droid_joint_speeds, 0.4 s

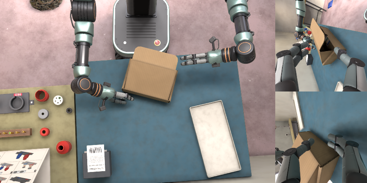R joints 37 2 54 55 -81 89, 646 -70 914, 18 79 -59, 1 -60 -80, 36, tips 0 -27 146, 12 26 147, -12 26 147. L joints 15 29 93 94 -94 -60, 493 189 1028, 3 -90 -44, -23 42 -88, 70, tips 0 44 146, 12 -43 147, -12 -43 147. Torso joints 771. Base. Camera 799 -20 2161, -15 0 -99, 0 100 0

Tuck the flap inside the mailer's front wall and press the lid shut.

[0.15, -0.29, -0.31, -0.22, 0.25, 0.00, 0.71, 0.000, 0.000, 0.000, 0.000, 0.000, 0.000, 0.000, 0.000, 0.000, 0.10, -0.08, -0.01, -0.14, -0.16, 0.48, 0.06, 0.000, 0.034, 0.001, 0.000, -0.036, 0.001, 0.000, -0.036, 0.001, 0.000, 0.000, 0.000, 0.000]
